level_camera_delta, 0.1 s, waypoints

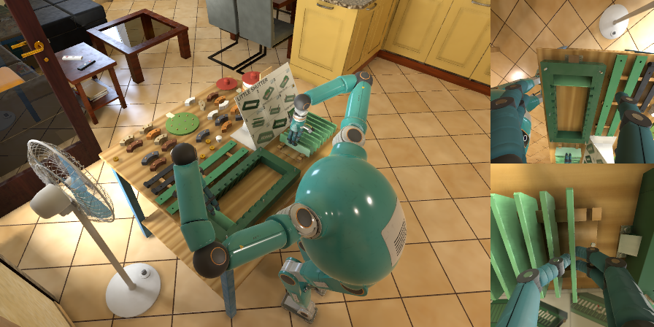R 243 1055 1104, -1 100 0, -65 -1 -76, 2, tips 0 -9 144, 12 10 146, -12 10 146. L -160 878 635, 7 99 7, -76 1 66, 126, tips 0 75 145, 12 -74 147, -12 -74 147. Base. Camera 1122, 0 74 67, 100 0 0

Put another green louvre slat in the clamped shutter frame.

R495469494500501501498t500524486i500479490m500481491 L500500500500500500500 B500500500
